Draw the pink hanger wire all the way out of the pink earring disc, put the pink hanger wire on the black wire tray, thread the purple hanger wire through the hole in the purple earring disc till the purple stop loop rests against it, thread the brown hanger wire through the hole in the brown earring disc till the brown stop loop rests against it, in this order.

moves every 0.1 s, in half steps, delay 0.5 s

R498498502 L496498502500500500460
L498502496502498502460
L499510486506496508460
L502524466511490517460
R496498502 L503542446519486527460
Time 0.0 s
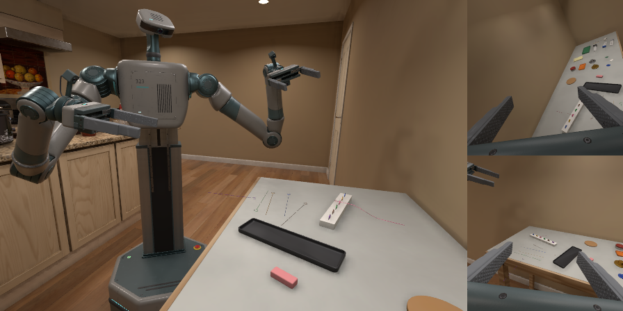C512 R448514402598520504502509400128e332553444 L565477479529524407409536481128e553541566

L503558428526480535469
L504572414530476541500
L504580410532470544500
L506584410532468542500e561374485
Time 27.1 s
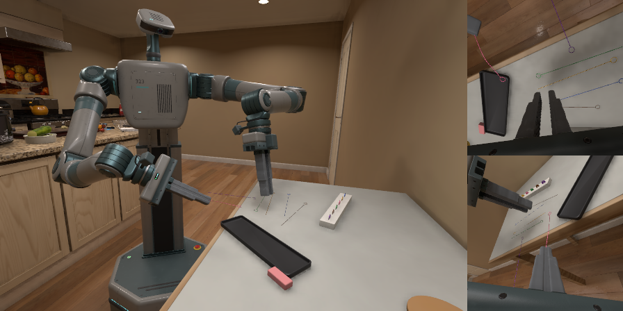C512 R484567409585548522474574438000e362556446 L528562404513596475561512578015e557492494

L486540461
L493542484
L496538496498502498500
L498532500
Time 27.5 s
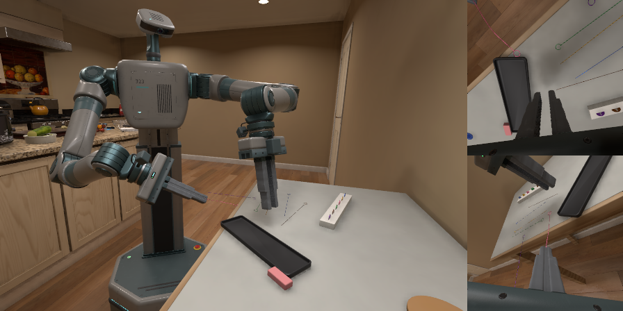C512 R483567409585548522474574438000e362557446 L525562383514596478578503562015e543491476

L498520500
L498512502
hold
hold
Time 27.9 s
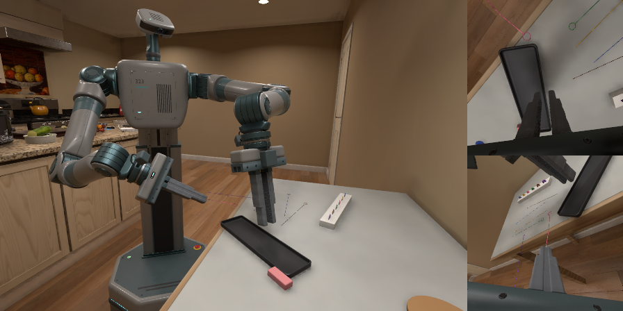C512 R483566409585548522474574438000e362557446 L523569376515597478582500557015e538494472

L498498502
hold
L498496502500500500497
L498496502500500500496
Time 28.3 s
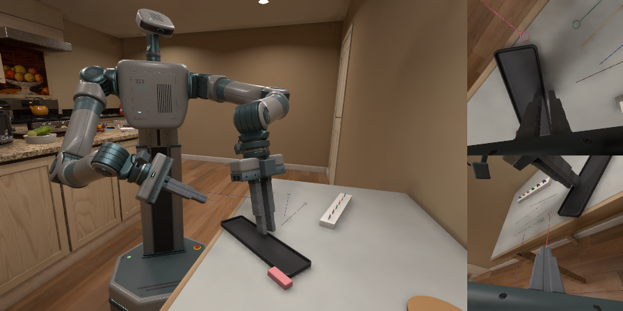C512 R483567409585548522474574438000e362557446 L523572376515596478583500556015e538496472

L498496502500500500497
hold
L498498502500500500497
hold
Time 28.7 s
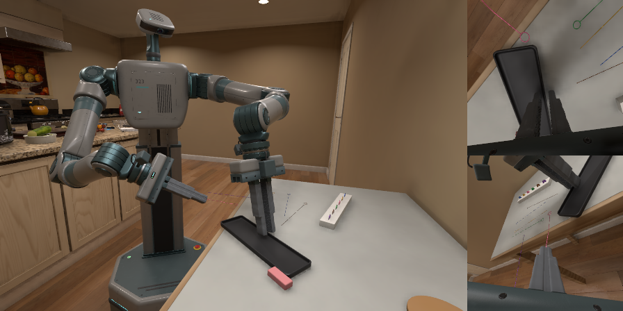C512 R483566409585548523474574438000e362557446 L523572376515596478583500556012e538496472

L498498502500500500504
hold
hold
hold
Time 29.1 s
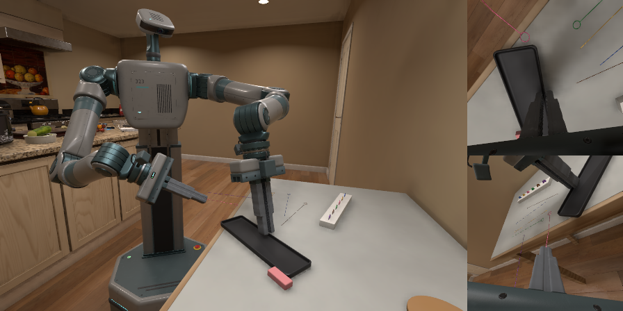C512 R483566409585548523474574438000e362557446 L523572376515596478583500556002e538496472

hold
L504496502500496500500
L512496503500492498500
L520496505500486498500
L526496505498482498500
L528496505498480500500
L530496505498478500500
L530496505500478500500
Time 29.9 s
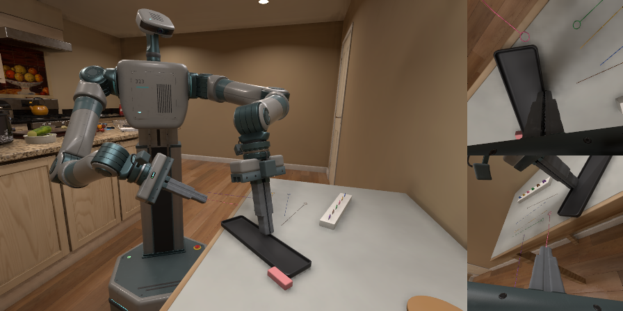C512 R483566409585548522474574438000e362557446 L524572376515596478582500558003e538496472

L530496505500478500500
L528496503500480500500
L528498505500480498500
L526498505500482498500
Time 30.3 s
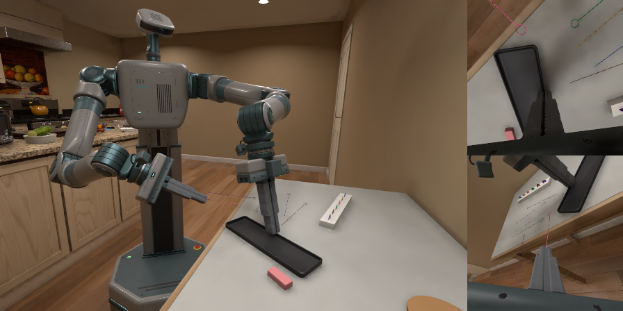C512 R483566409585548522474574438000e362557446 L528572376518596479575500566003e538495472

L520498505500484498500
L514498503
hold
hold
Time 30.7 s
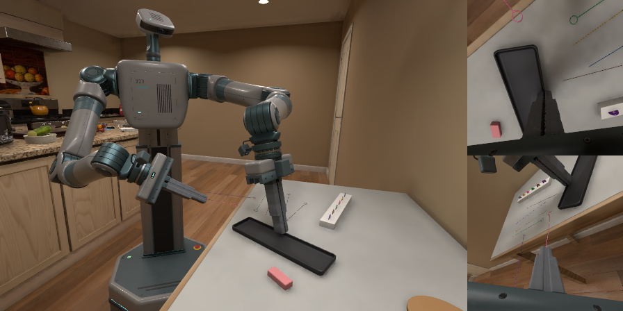C512 R483567409585548522474574438000e362557446 L533572377520596482567500574003e538495472

hold
hold
L498496502498500500516
hold
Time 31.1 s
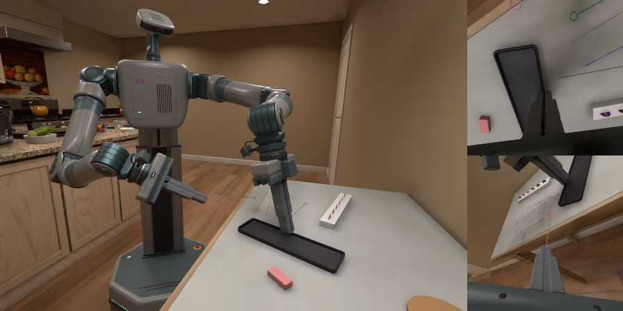C512 R483566409585548522474574438000e362557446 L536572377522596483562500579003e538495472

hold
L498496502500500500500
hold
hold
L498490502
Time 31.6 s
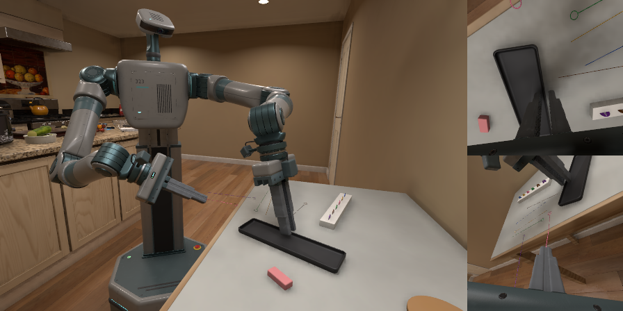C512 R483567409585548523474574438000e362557446 L536572377522596483562500579019e538495472

L498478502
L490462510502496502500
L475448519504490508500
L454446532505482514500
L436454545507474520500
L423466556509468524500
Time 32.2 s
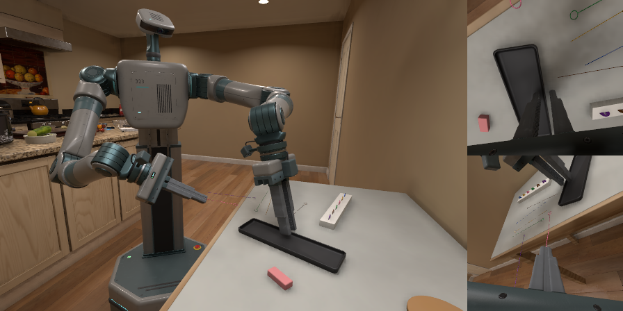C512 R483567409585548523474574438000e362557446 L536571377522596483562500579019e538495472

L417474562511466529500
L415478564513464529500
L413478564513464529500
L417482562513466529500
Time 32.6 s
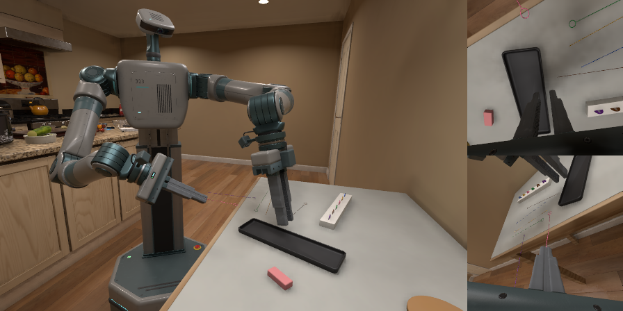C512 R483566409585548523474574438000e362557446 L532564380518597485557501582019e540491473

L425490555511470525500
L440504543509478520500
L459518528505486512500
L475528517504492508500
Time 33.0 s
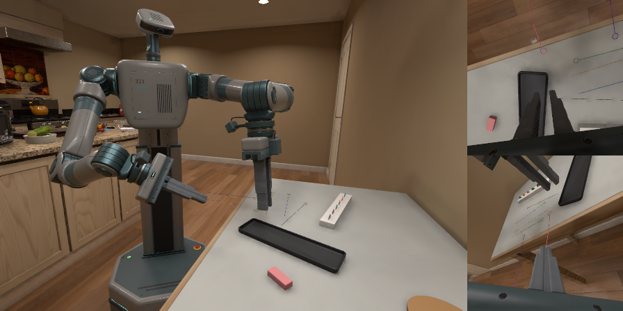C512 R483567409585548523474574438000e362557446 L520560389506600493540504591019e542492475

L486530509
L492522506
L494512504
hold
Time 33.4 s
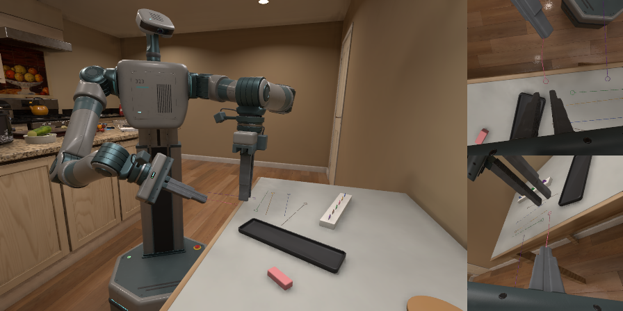C512 R483566409585548523474574438000e362557446 L509559397494600498525504597019e544494478

L496500502
hold
hold
L498502500
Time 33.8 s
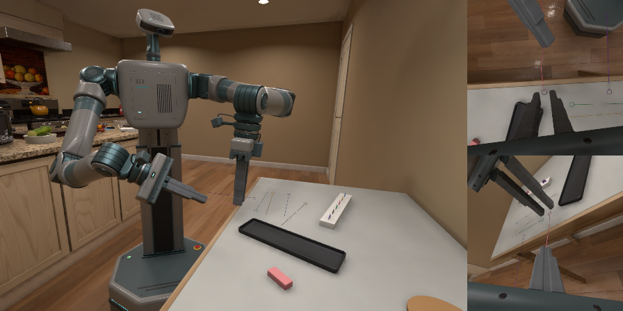C512 R483567409585548523474574438000e362557446 L506564398492600499523503597019e544496478

L498504500
hold
hold
hold
hold
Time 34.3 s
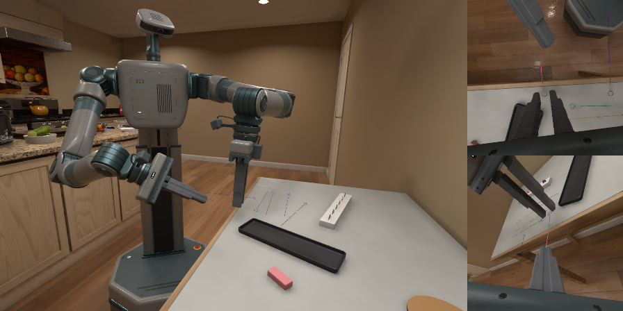C512 R483566409585548522474574438000e362557446 L506565398491600499523503597019e544497478

hold
L498496502
hold
hold
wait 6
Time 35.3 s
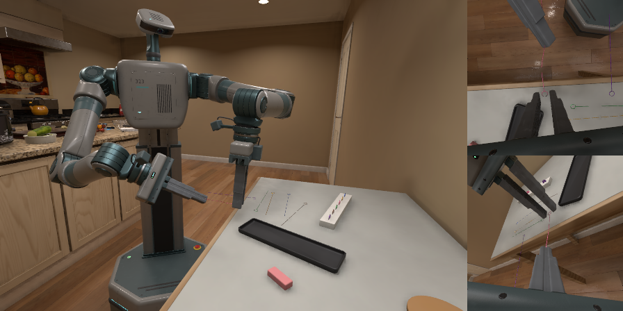C512 R483566409585548522474574438000e362557446 L506565398491600499523503597019e544497478

L498498502500500498497
hold
L498496502500500500497
hold
L498496502500500500497
hold
L498498502500500500497
hold
L498498502500500500497
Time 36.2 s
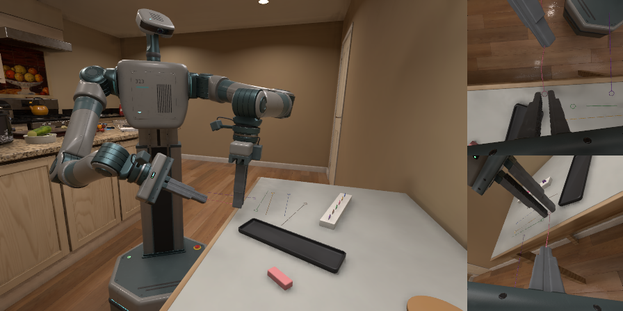C512 R483566409585548523474574438000e362557446 L506565398492600499523503597013e544497478

hold
hold
hold
hold
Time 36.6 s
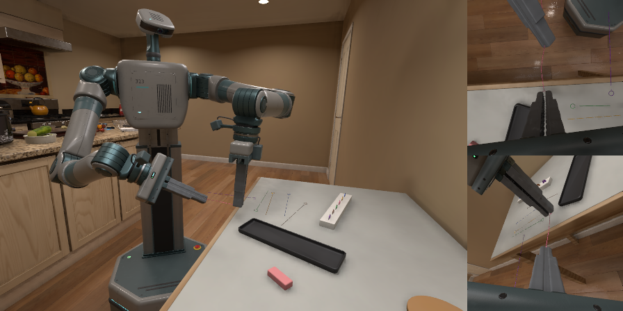C512 R483566409585548522474574438000e362557446 L506565398492600499523503597004e544497478

hold
hold
hold
hold
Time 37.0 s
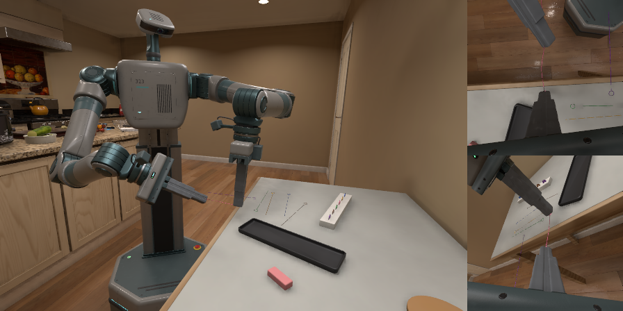C512 R483566409585548523474574438000e362557446 L506565398492600499523503597000e544497478

hold
L498498502500500500517
hold
hold
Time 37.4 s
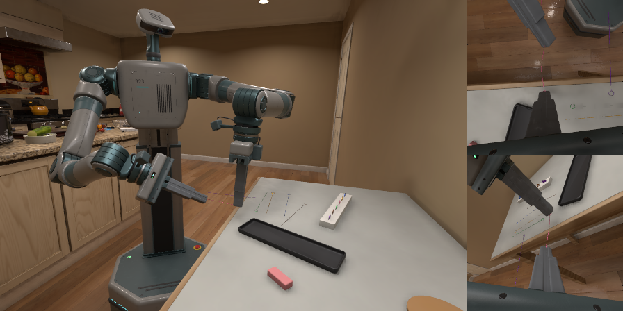C512 R483566409585548523474574438000e362557446 L506565398492600499523503597000e544497478

hold
hold
hold
L496498502
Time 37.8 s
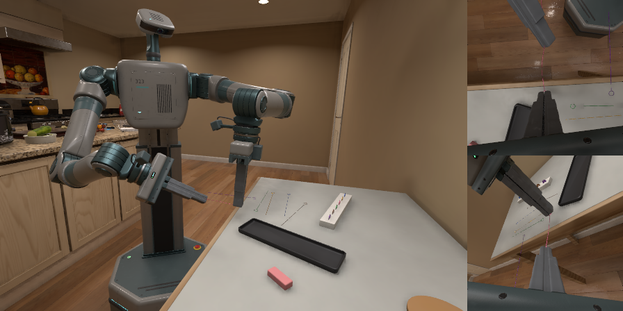C512 R483566409585548523474574438000e362557446 L506565398492600499523503597017e544497478

hold
hold
L498498502
hold
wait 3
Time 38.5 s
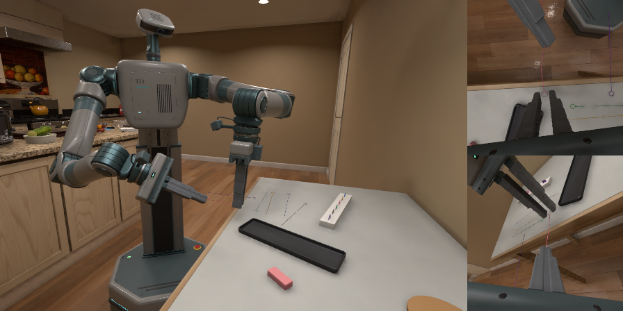C512 R483566409585548522474574438000e362557446 L506565398492600499523503597017e544497478

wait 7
L498496502498500500497
L498496502498500500496
hold
L498498502500500500497
hold
L498498502500500500497
hold
L498498502500500498497
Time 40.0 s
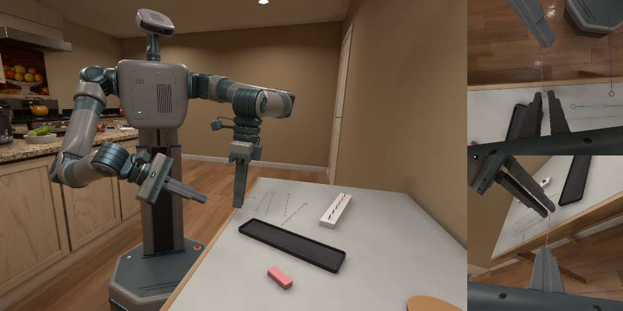C512 R483566409585548523474574438000e362557446 L506565398492600498523503597013e544497478

hold
hold
L498496502500500500500
hold
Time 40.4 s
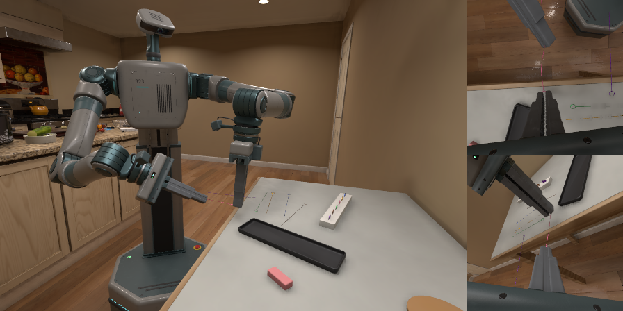C512 R483567409585548522474574438000e362557446 L506565398491600499523503597004e544497478

hold
L498498502
hold
L498498502500500500516
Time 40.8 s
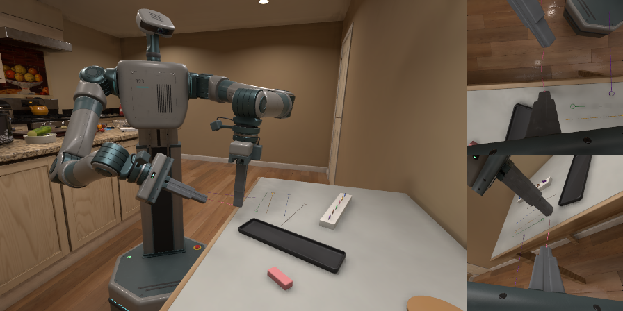C512 R483567409585548523474574438000e362557446 L506565398492600499523503597000e544497478

hold
hold
hold
hold
hold
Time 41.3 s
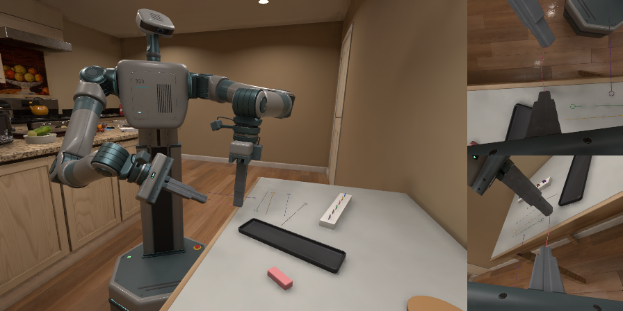C512 R483566409585548523474574438000e362557446 L506565398492600499523503597015e544497478

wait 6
L498498502500500500497
L498498502500500500496
hold
hold
hold
hold
hold
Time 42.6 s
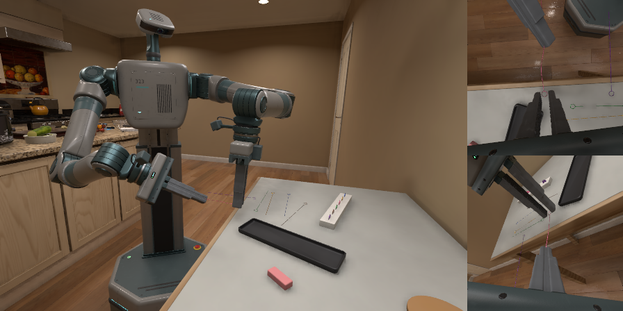C512 R483566409585548523474574438000e362557446 L506565398492600499523503597012e544497478

L498498502500500500503
hold
L498498502500500500497
hold
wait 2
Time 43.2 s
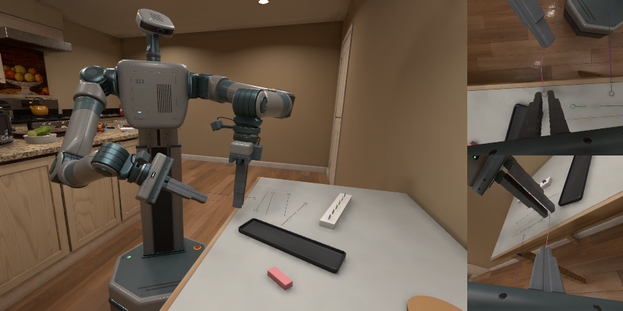C512 R483566409585548522474574438000e362557446 L506565398492600499523503597013e544497478

hold
hold
L496496502500500500503
hold
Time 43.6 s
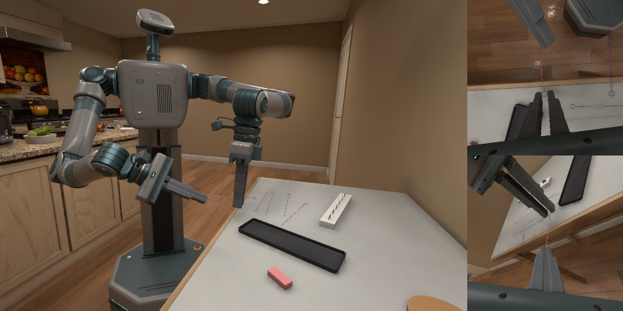C512 R483566409585548523474574438000e362557446 L506565398491600499523503597012e544497478

L498496502500500498497
hold
L498498502500500500497
hold
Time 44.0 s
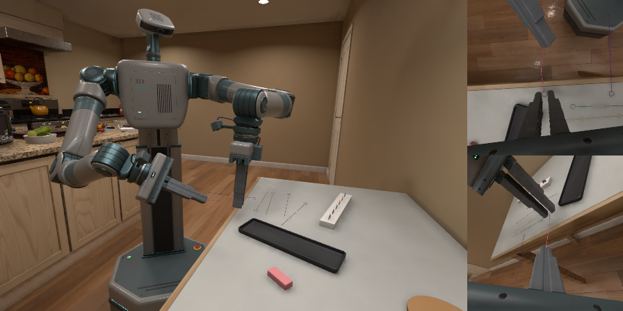C512 R483566409585548523474574438000e362557446 L506565398491600499523503597014e544497478

L498498502500500500497
hold
hold
hold
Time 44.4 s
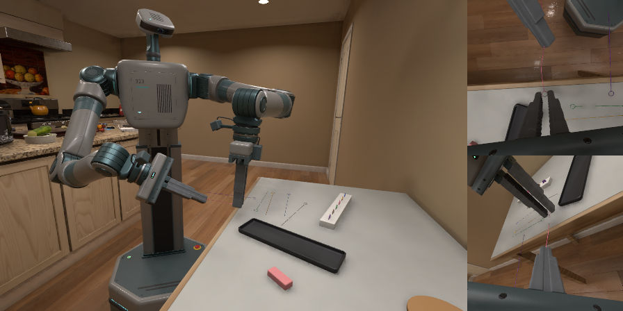C512 R483566409585548522474574438000e362557446 L506565398492600499523503597007e544497478

hold
hold
hold
hold
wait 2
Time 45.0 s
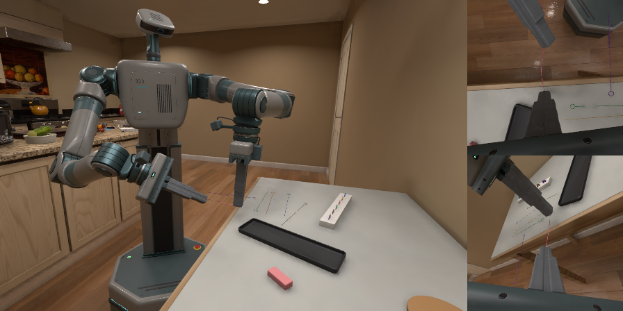C512 R483566409585548523474574438000e362557446 L506565398492600499523503597000e544497478

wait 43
L498498500498500500516
hold
L498498502
L498498502500500500500
hold
hold
hold
hold
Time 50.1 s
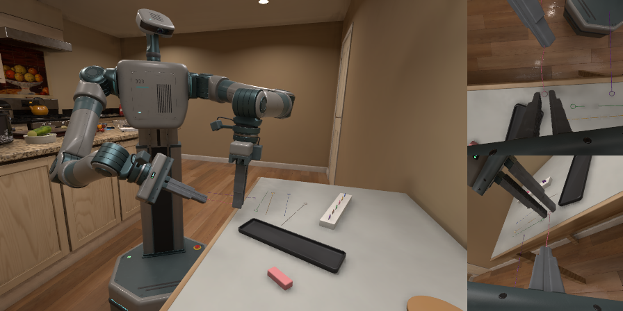C512 R483566409585548522474574438000e362557446 L506565398492600498523503597016e544497478

L498500502
hold
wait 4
L496496502500500500497
Le496496496
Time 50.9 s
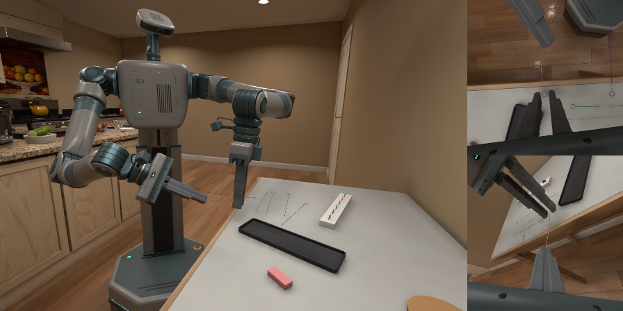C512 R483567409585548522474574438000e362557446 L506566398492600499523503597016e544497478

L498496502500500500497
hold
L498498502
hold
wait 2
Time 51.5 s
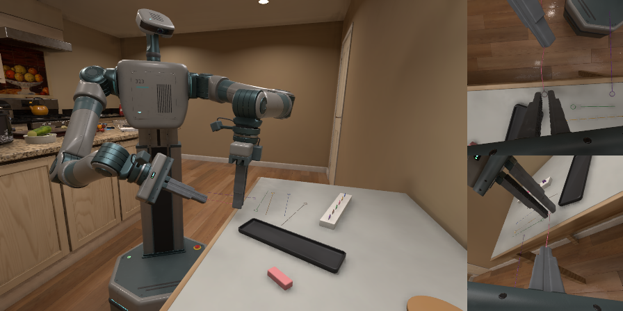C512 R483566409585548523474574438000e362557446 L506565398492600499523503597011e544497478

hold
L498496502500500500504
hold
hold
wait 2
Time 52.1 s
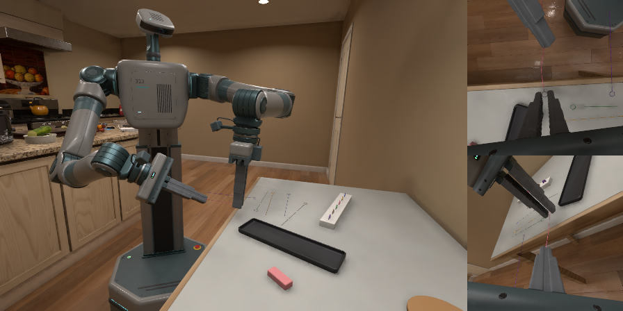C512 R483567409585548522474574438000e362557446 L506565398492600499523503597011e544496478

hold
hold
L498496502500500500497
hold
hold
L498498502500500498497
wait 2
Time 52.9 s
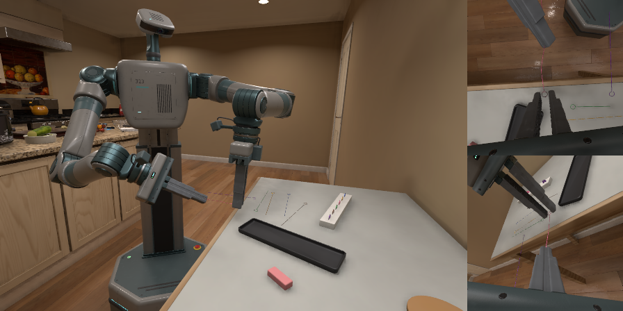C512 R483566409585548523474574438000e362557446 L506565398491600499523503597014e544496478

hold
hold
L498496502498500498496
L498494502498500496509
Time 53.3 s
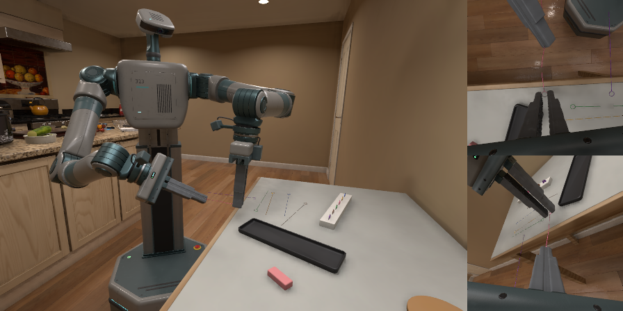C512 R483566409585548522474574438000e362557446 L506565398492600499523503597011e544496478

L498494502498500494500
L498492502498500494500
L498492502498500494500
L498492502498500492500
hold
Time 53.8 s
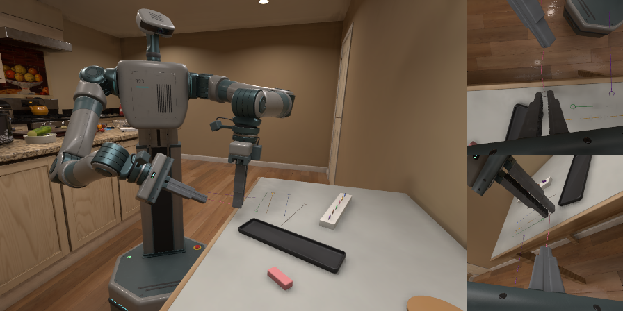C512 R483566409585548523474574438000e362557446 L506565398493600498523503597011e544496478

L498494502498500494500
hold
hold
hold
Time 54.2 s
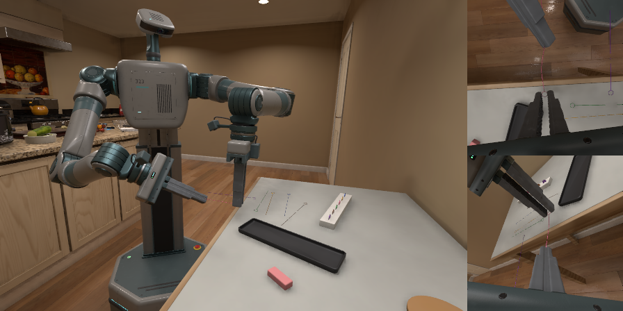C512 R483566409585548523474574438000e362557446 L506564398496600498523503597011e544495477

hold
R498496502500500500536
hold
hold
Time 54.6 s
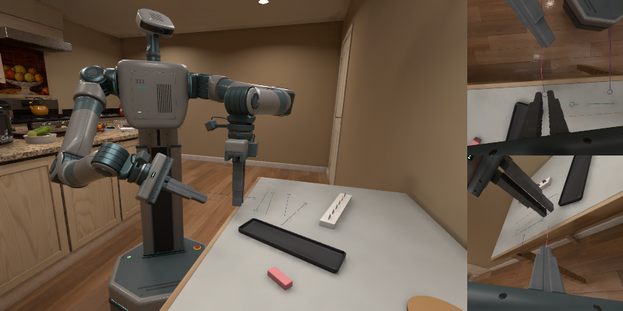C512 R483566409585548523474574438000e362557446 L506564398499600497523503597011e544495477

hold
hold
hold
R492496500
R480488495
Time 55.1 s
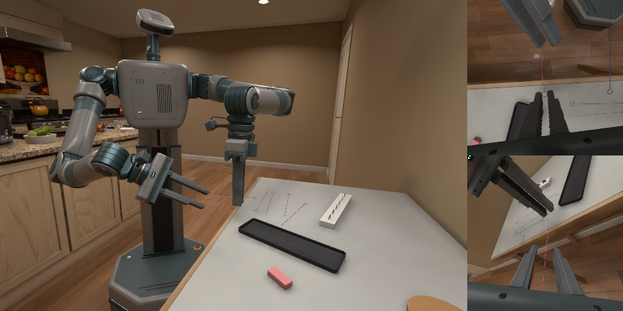C512 R483566409585548523474574438036e362556446 L506564398499600497523503597011e544495477

R464480492
R447468487
R435460487e458494490
R427454485496500498500e454492490
R422446488490498496500 L498496500500496498500
R418432492477496489500 L500496498500490498500
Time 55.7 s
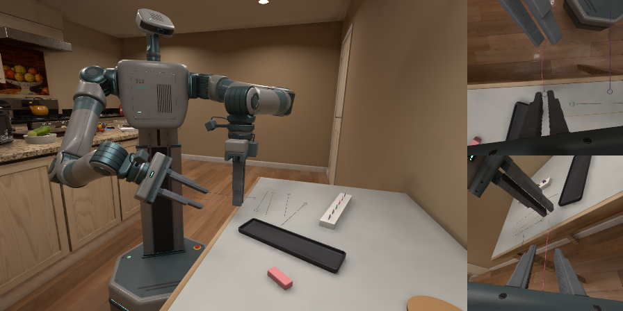C512 R481565408585548522474574438036e360556445 L506564398499600497523503597011e544495477

R416418498465494482500 L500498496500478500500
R416406502453492476500 L502498494500466500500
R418400504447492473500 L504498492500452500500
R418398506445492471500 L506498490500444500500
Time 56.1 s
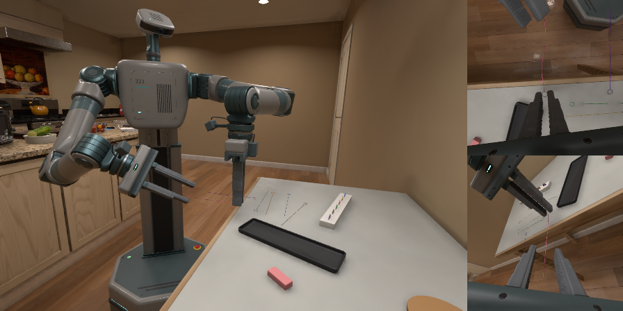C512 R470559406585548521475573437036e352555444 L506564398499600497523503597011e543495477

R422402506447492473500e433504519 L509498488500438500500
R428410507451492476500 L509498488500434500500
R442426507459492480500 L509498488500434500500
R456444506469494485500 L509498488500432500500
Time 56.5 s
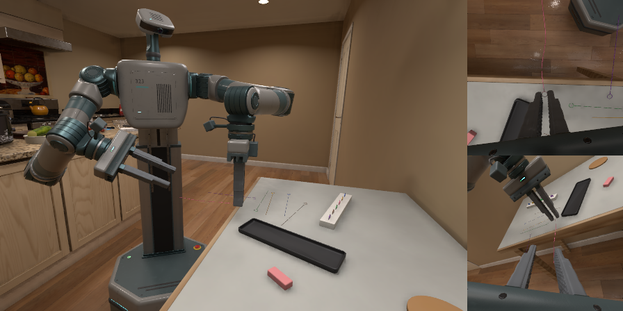C512 R457545405589542514484559421036e339555445 L507564397500600497507503600011e543495476

R472464505480496489500 L509498488500434500500
R484480503 L509498488500434500500
L509498488500434500500
L509498488500432500500
